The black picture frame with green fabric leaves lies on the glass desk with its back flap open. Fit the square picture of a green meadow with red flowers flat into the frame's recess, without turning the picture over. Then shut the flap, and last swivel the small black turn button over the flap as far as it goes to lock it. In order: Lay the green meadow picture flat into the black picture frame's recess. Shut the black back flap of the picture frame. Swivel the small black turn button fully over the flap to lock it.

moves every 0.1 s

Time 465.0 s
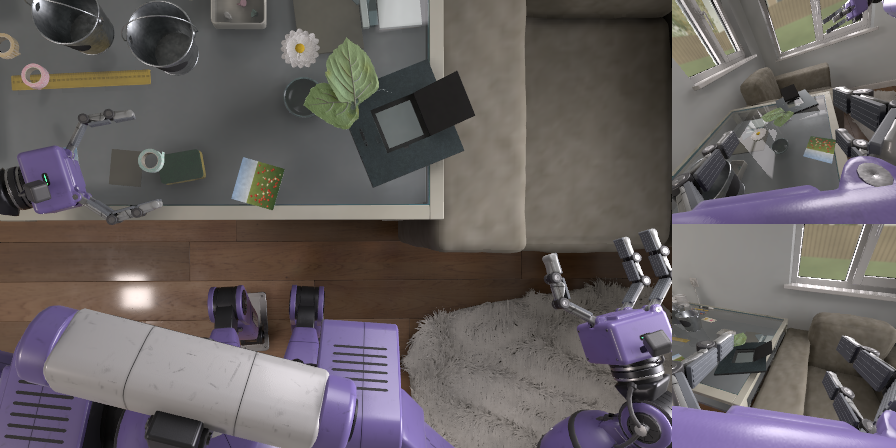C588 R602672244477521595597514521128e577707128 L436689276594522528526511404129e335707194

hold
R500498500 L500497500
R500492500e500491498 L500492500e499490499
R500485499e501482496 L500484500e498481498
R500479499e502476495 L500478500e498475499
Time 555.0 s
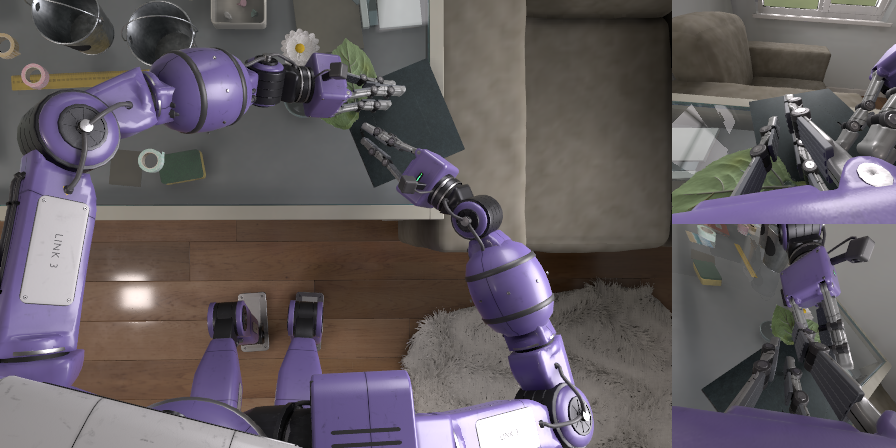C588 R529730292434545561552469580014e596688176 L535733316591540505516476404015e426652279

hold
R501503501
hold
hold
hold
R501505502
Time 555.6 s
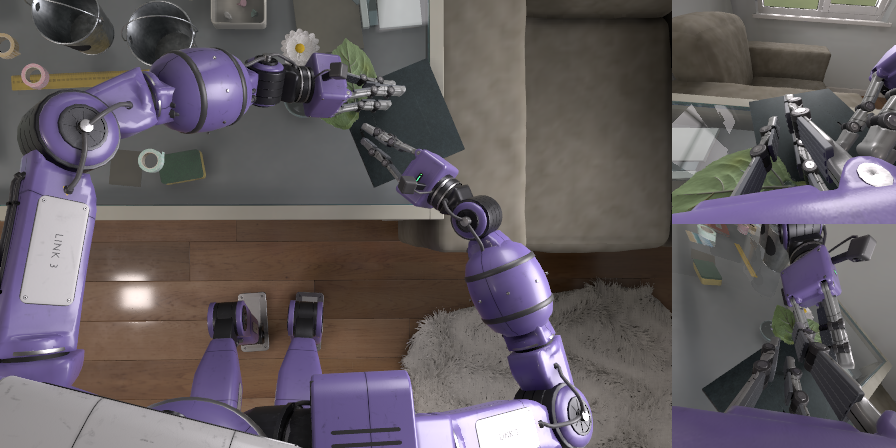C588 R529731292434545561552469580014e596688176 L535733316591540505516476404015e426652279

R501508502
R502509502
R502509502
R502510501
R503513501
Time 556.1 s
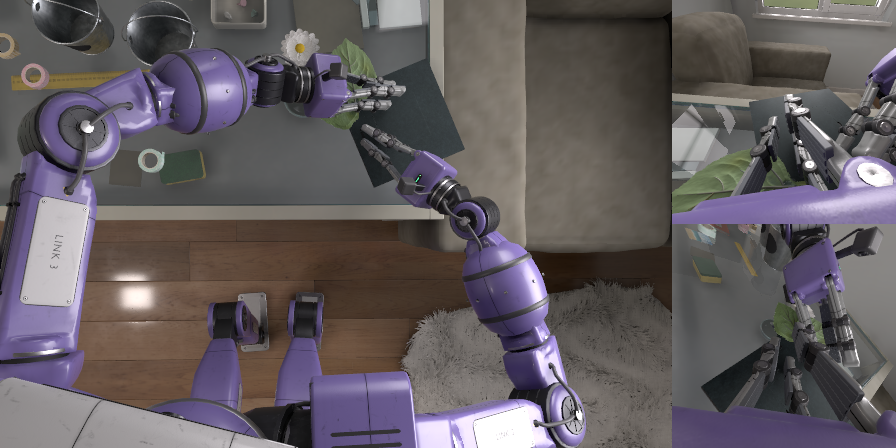C588 R529733292434544561552468579014e594691175 L535733316591540505516476404014e426652279

R504517501
R506520500
R508522500
R510523499496501499500
R511523499495505499500
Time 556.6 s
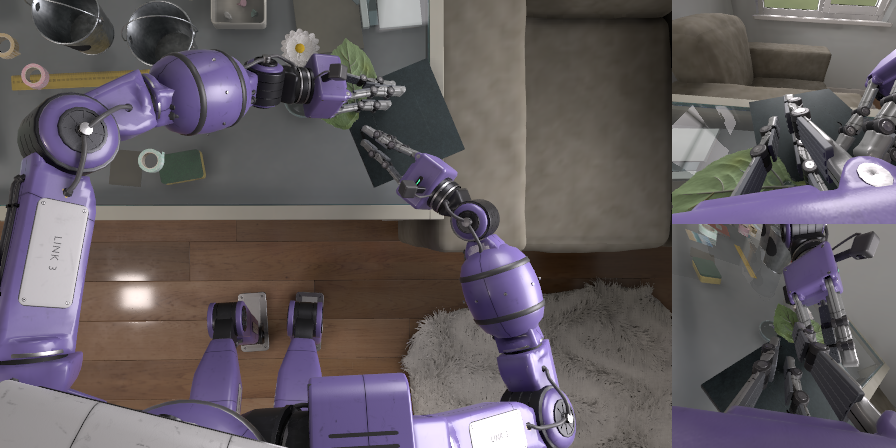C588 R529733292433541562552466578014e592693174 L535733316592540506516477404014e426653279

R511523500494509499500
R512523499494512498500
R512524498494514498500
R512523498494514498500
R512523497494512499500
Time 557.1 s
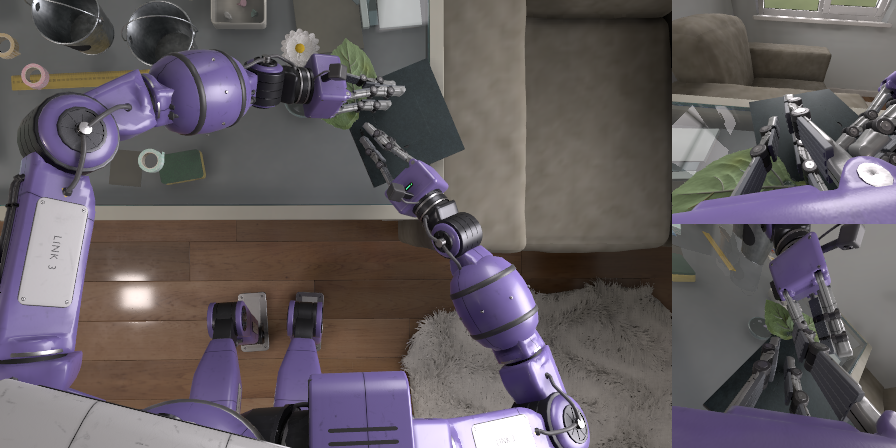C588 R529733292447540575567466566014e595689172 L535733316592540506516476404015e426653279

R513523497493508499500
hold
Re498502496
hold
hold
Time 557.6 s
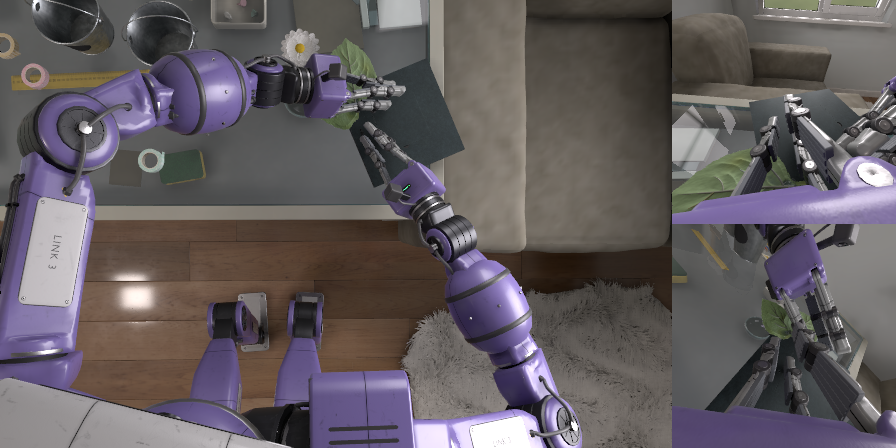C588 R529733292449539577570467564014e593691170 L535733316592540506516476404015e426653279

R513523496493503497500
R514523496493504497500
R514522496493505498500
R515522495493505498500
hold
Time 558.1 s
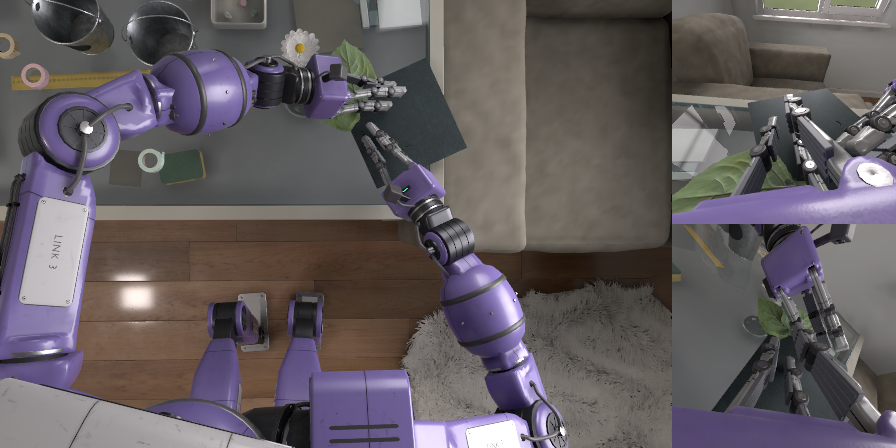C588 R530733292452539578572467561015e590695167 L535733315592540506516476404015e426653279

R511523496493503498500
hold
hold
R512522498493500499500 L498519501
R513523499493499498500 L498519502
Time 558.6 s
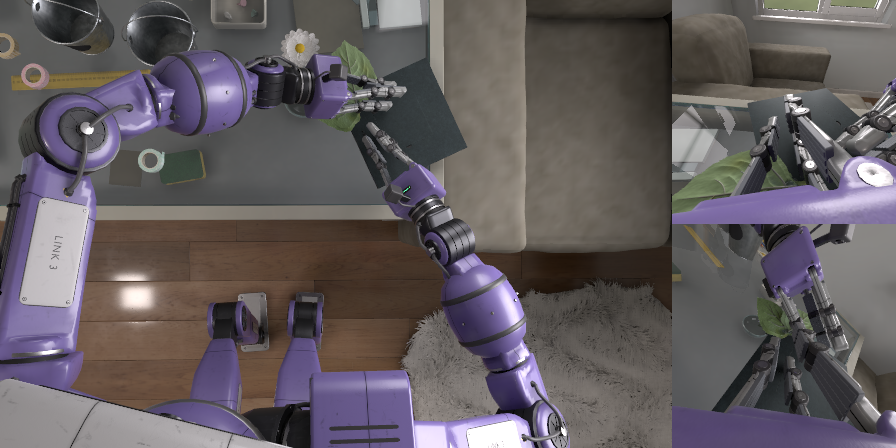C588 R530733292451539578572467561014e590695167 L535733315592539505516476404015e426653279

R513523498493499498500 L497519503
R514523497
R514523497493502498500
R514523496493504497500
R514523495493505497500 L497518503
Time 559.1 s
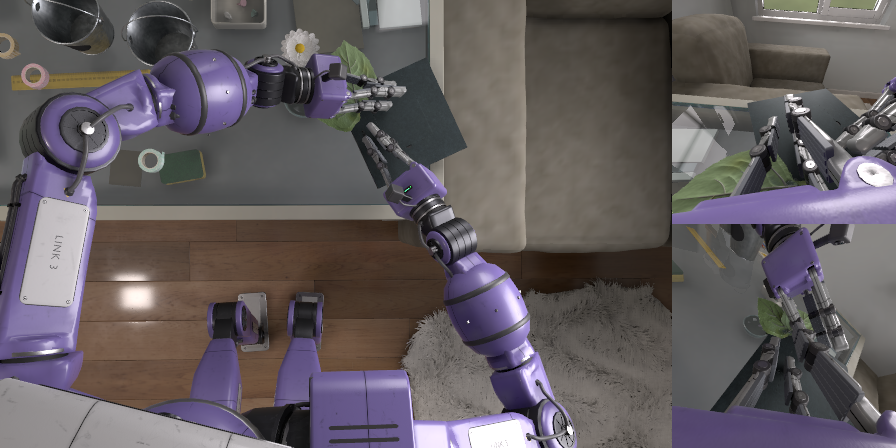C588 R530733292451539578572467561014e592692168 L535733315592539505516475404015e426653279

R514523495493505498500
R514523495493504498500
hold
hold
R508517499
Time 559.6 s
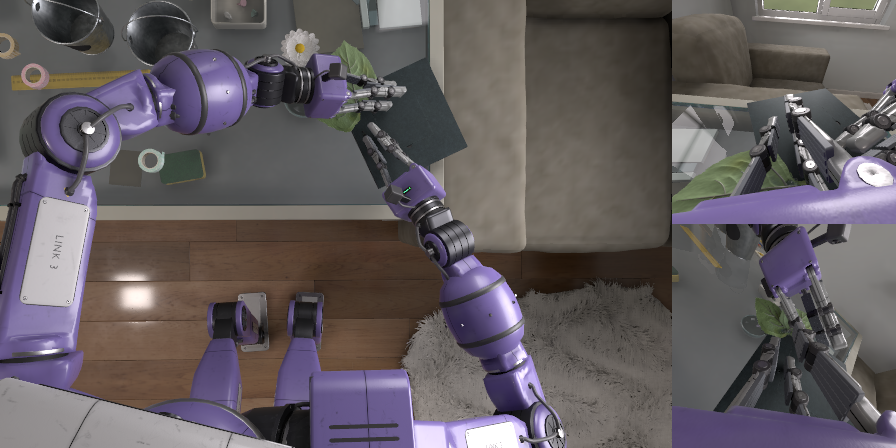C588 R530733292453539579573467560014e590695166 L535733315592539505516475404015e426653279

R503512502
R501505504494497498500
R500499504495491499500
R500497504497491499500
R502497503499494500500e520469519
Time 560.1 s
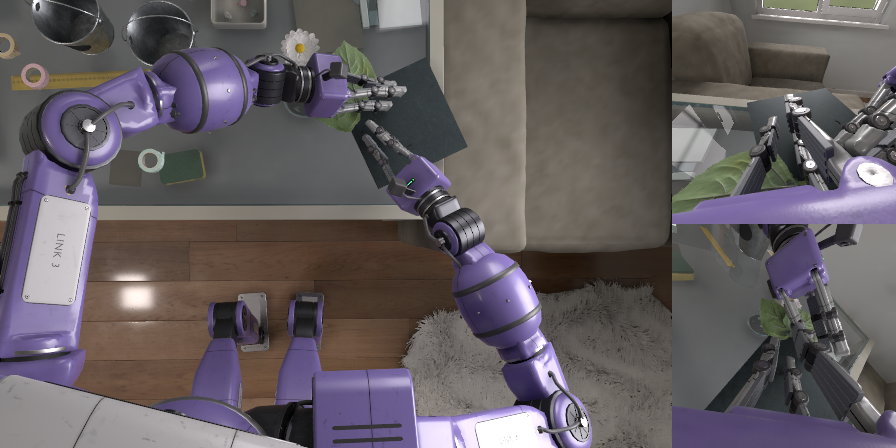C588 R530732293447544572566469568014e595689172 L535733316592540504516475404016e426653279

R502500501499497500500
hold
R501502502
hold
hold
R501504501500499500500
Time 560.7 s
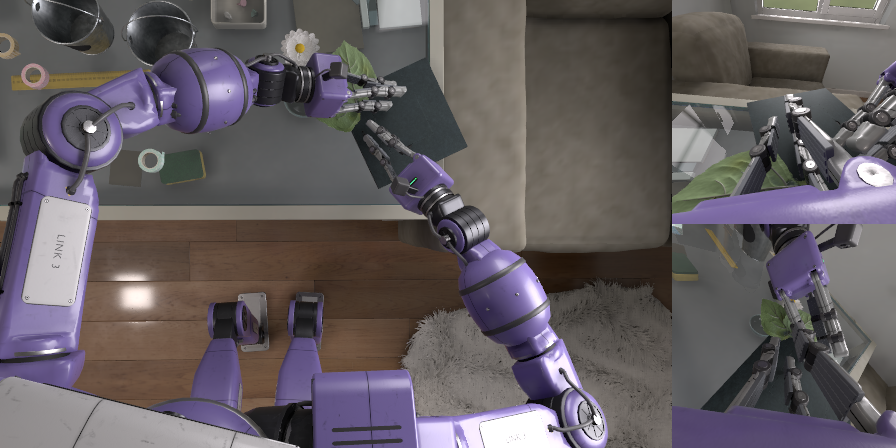C588 R530731293445545571565469570014e598684175 L535733316592540504515475404016e426653279

R501506501500498500500
R501508502
R501508502
R501509501
R502513500
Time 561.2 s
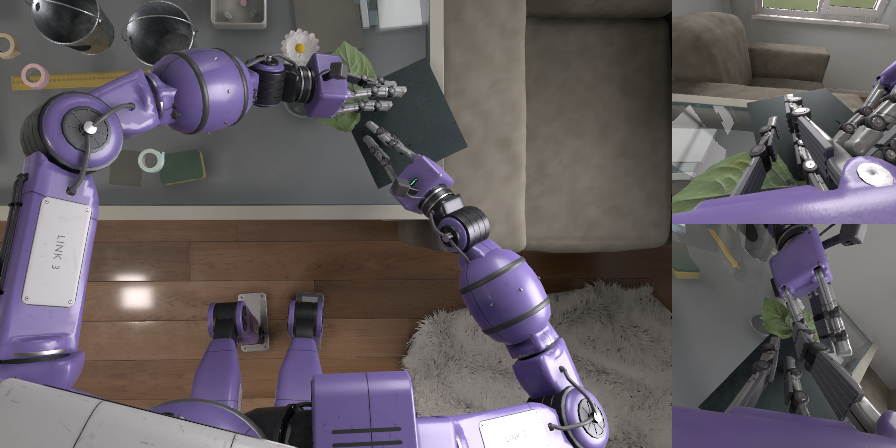C588 R531733293444544571564468570014e599683176 L535733315592540505515475404015e426653279

R503517499
R505520499
R507521498
R509523497495501500500
R511524497494504499500
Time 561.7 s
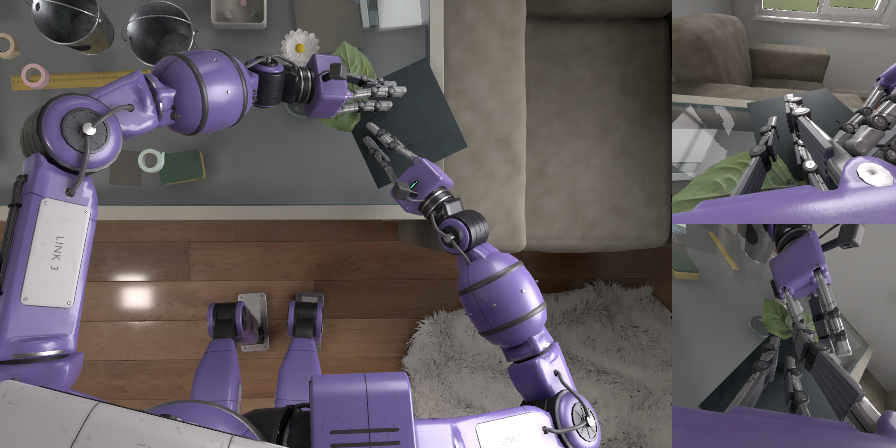C588 R531733292444541572564466569014e597685174 L535733315592539505516476404015e426653279

R510523496494507499500e503495499
R509523496494510500500e490514485
R509522496494512500500
R509522495493514499500
R510523495493514499500
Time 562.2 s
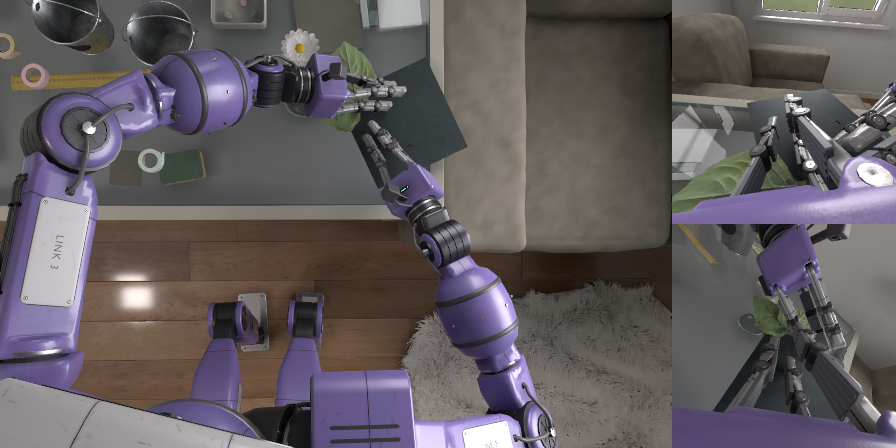C588 R531733293458539581575466556015e587698165 L535733315592539505515475404016e426653279

R510522494492510500500
R510522494492505500500
hold
hold
R509522492492505499500
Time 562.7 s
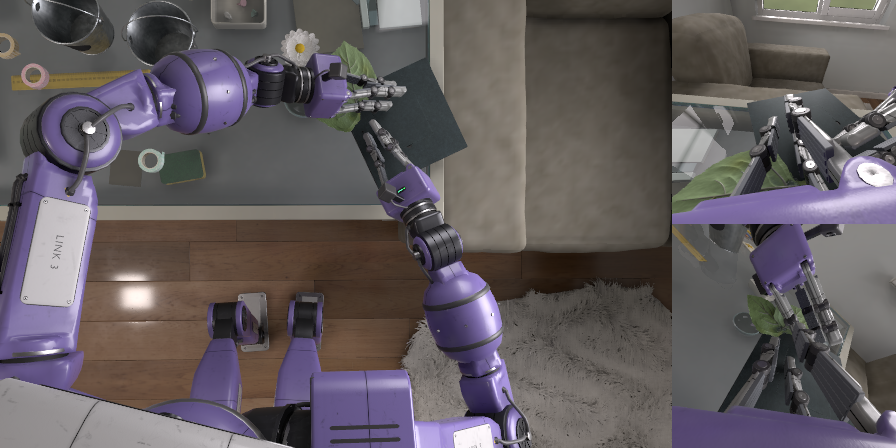C588 R531733293461539584578466552015e580705161 L535733315592539505515475404016e426653279

R509522492492507499500
R509522492492510500500
R508522491492513500500
R508522491491514500500
R507522491491513501500
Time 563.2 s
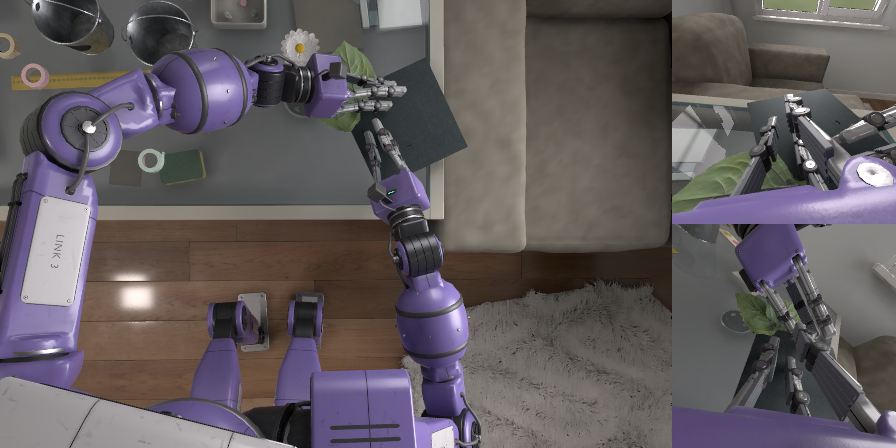C588 R531733293476538589586465538016e562717156 L535733316592539504515475404016e426653279

R507522490491509501500
R507522490491505501500
hold
hold
R506522490491506502500
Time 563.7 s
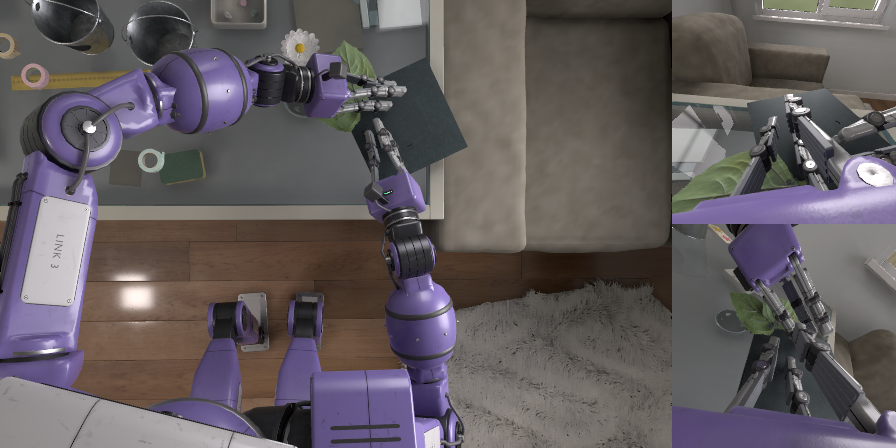C588 R531733293481538591588465533016e555720155 L535733316592539504515475404016e426653279

R507522490491509502500e466512492
R506522489490510502500e460513493
R506522488490509502500e462510493
R504522489e471506494
R503523489e481503495
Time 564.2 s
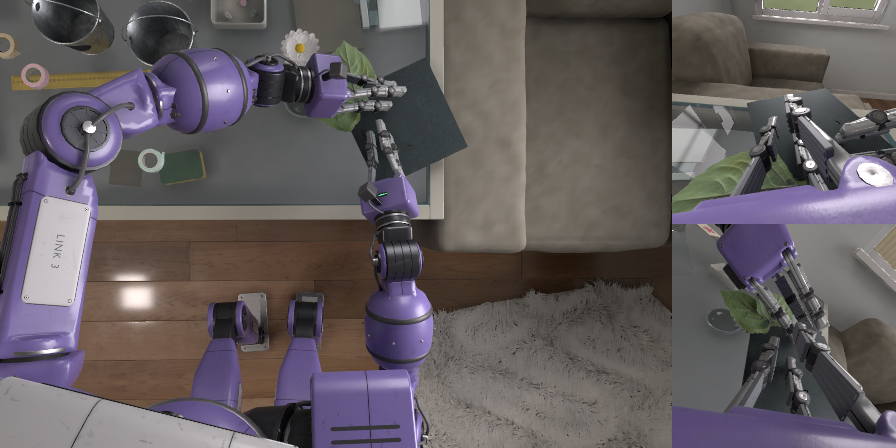C588 R532733292490538592591465524017e540725153 L535733316592539504515475404016e426653279

hold
hold
hold
hold
R503522490e491500495
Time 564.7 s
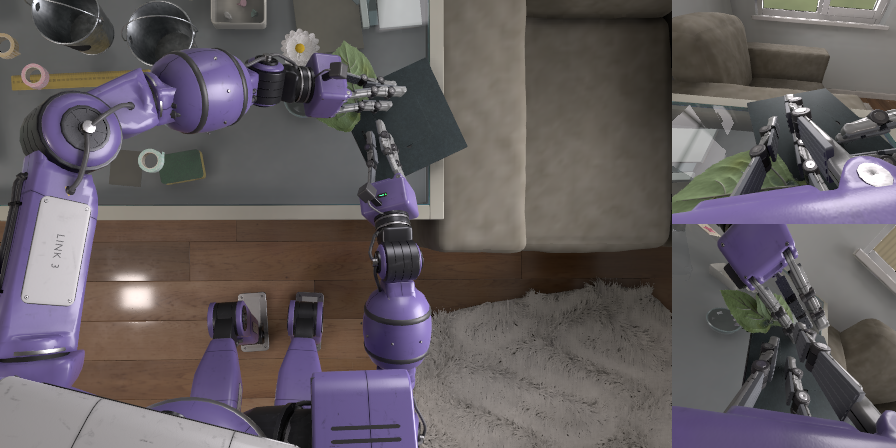C588 R532733292490538592590465524017e538726153 L535733316592539504515475404016e426653279

R503522489e488501495
Re490501495
R503522489
hold
hold
R503517495
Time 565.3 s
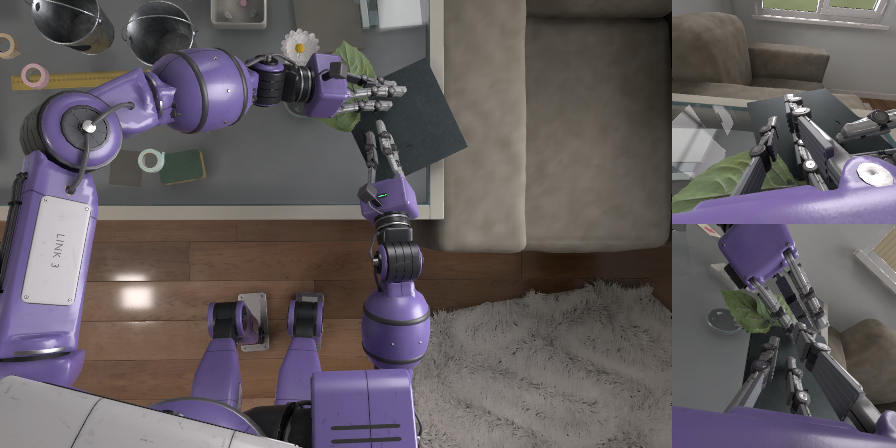C588 R532733292490538592590465524016e536726153 L535733316592539504515475404016e426653279

R502511501
R502505503
R501499503494502502503
R502494503
R503490503
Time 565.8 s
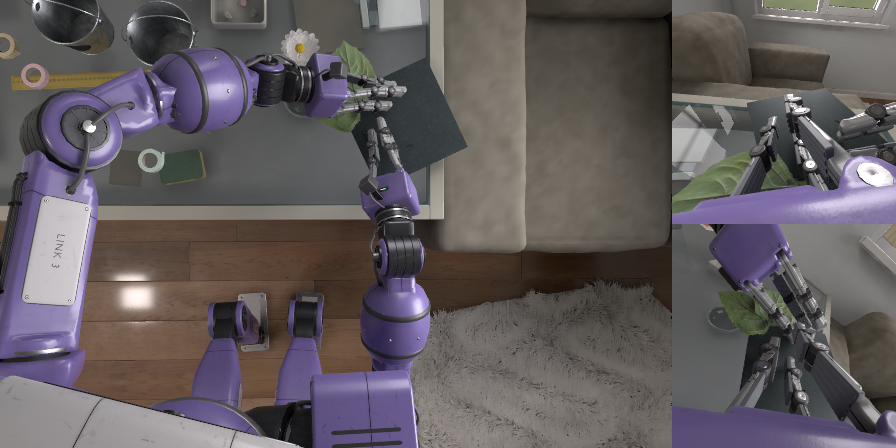C588 R532731293491544589592468525016e535728157 L535733316592540504515475404016e426653279

R503494502499500501500
hold
hold
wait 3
R503498500499500500512 L498512502
R504493497499500500532 L500505501
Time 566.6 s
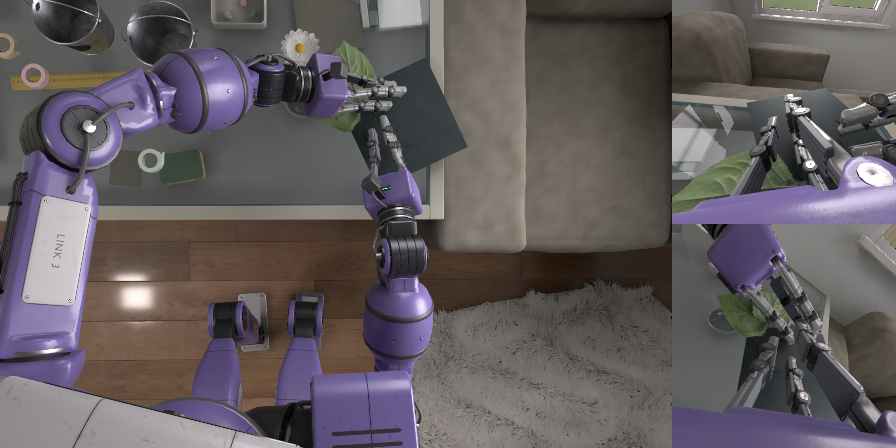C588 R533729293491545589592469525018e536728158 L535733315591540504516475404015e426652279

R506488493500500500500 L500496500
R507484491500500500540 L500487501502499502508
R507483489500500500540 L497481502
R506484490500500500540 L491481503501500501524e492479502
R505487492500500500540 L485479505e489476502
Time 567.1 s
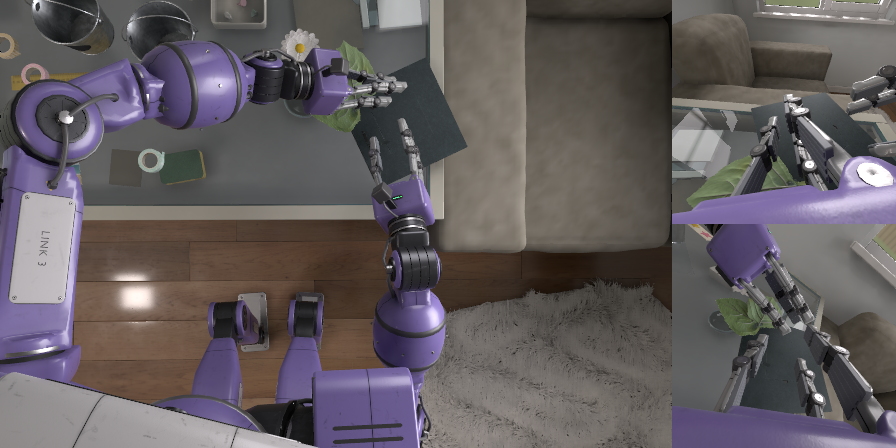C588 R536720288491545589592469525058e540726156 L534726316590543506517478404015e422645280

R504490495500500500522 L482475507500500500539e486473501
R502496497 L481473507
L482474507500501500518
L486479506
L490486504
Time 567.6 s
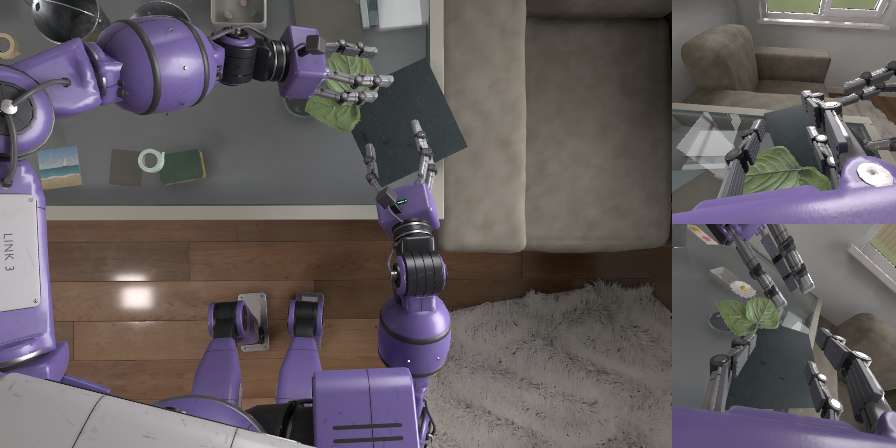C588 R537718287491545589592469525080e542725155 L524712320590543506517478404060e415631280

L495493502
hold
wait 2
L500501500
hold
R500499499 L500501500
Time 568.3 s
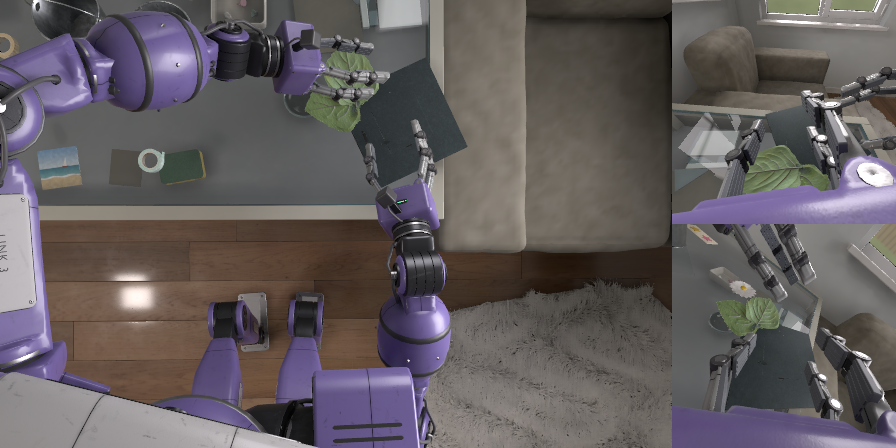C588 R537718287491545589592469525080e542725155 L523710320590543506517478404060e414630280

R500499498
L500501500
hold
R500500500
R500500500500500500491 L500501500500500500492
R499502502 L503505498
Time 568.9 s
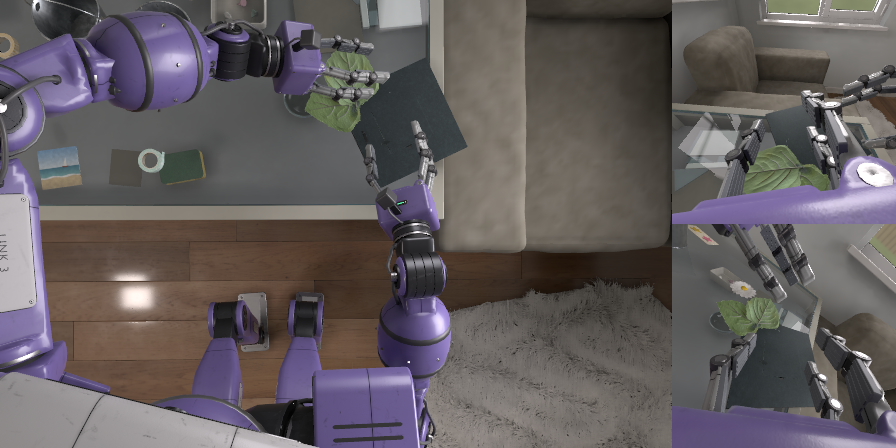C588 R537717286491545589592469525080e542725155 L523711320590543506517478404060e414630280

R497505504500500500473 L508511496500499500476
R496508506 L513518495
R495510507500500500460 L517524493500498500477
R494512508500500500469 L519526492e511527500
R494512508500500500471 L518526491500498500486e511526499
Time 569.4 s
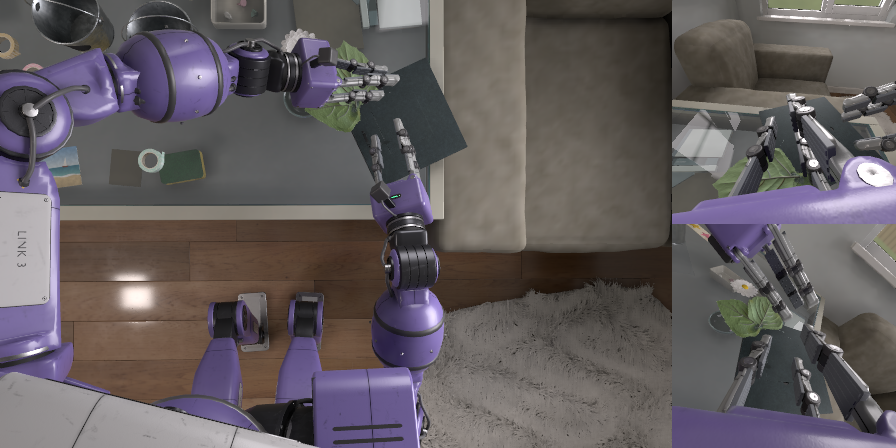C588 R535722289491545589592469525035e539726157 L530721317590543508519478404022e418640280

R494511508 L516521493
R495511508500500500486 L511517495
R496511506 L506513497500499499500
R497510504 L502514499
R498510502 L500514500
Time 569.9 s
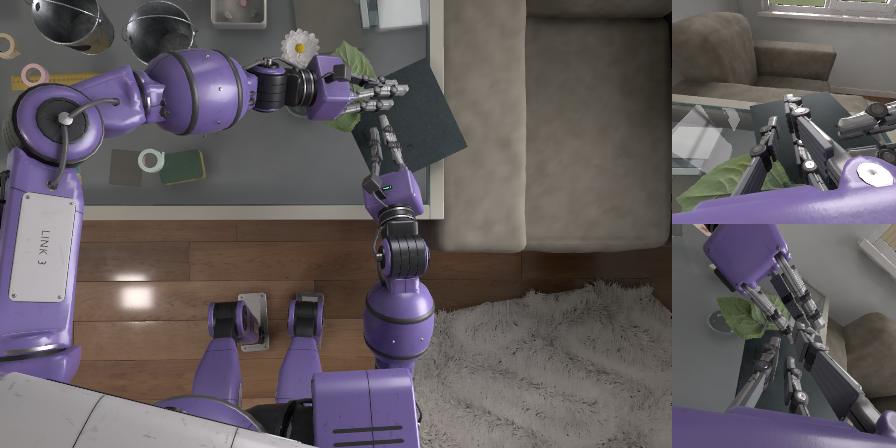C588 R532728293491545589592469525014e536728158 L536730315590542509521477405015e421651280

R500511501 L500512500
R500509500 L500512500
L500511500
L500515500
L500518501500500502500
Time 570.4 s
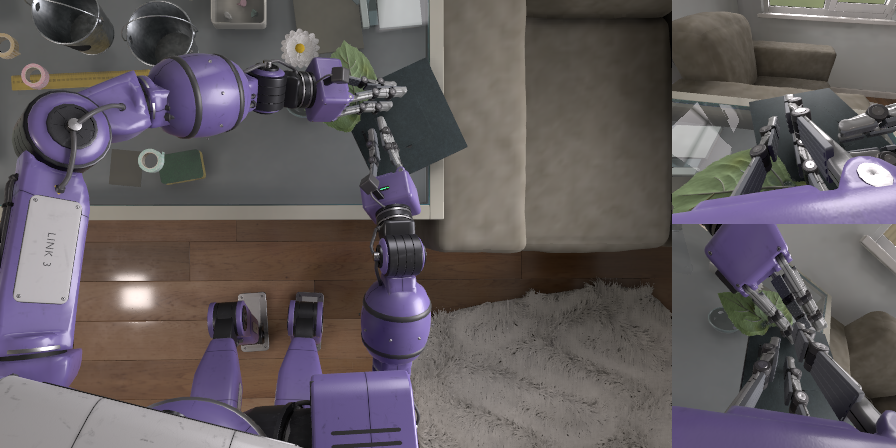C588 R532731293491545589592469525014e535728158 L535733315591541509520477405015e422654279

L500519501
hold
hold
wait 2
R502502503
R502502504
